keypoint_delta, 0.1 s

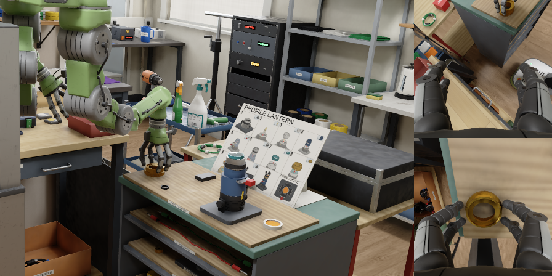R -137 698 1973, 0 100 -1, 68 0 -73, 70, tips 18 -42 147, 18 43 147, -18 43 147, -18 -43 147. L -485 543 2108, 63 77 7, -16 22 -96, 126, tips 18 74 147, 18 -74 147, -18 -74 147, -18 74 147. Base. Camera 744, 2 28 96, 100 -8 0

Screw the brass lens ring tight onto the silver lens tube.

R500507499496499504502499497t500501500i500500500m500500500r500501500 L500500500 B500500500
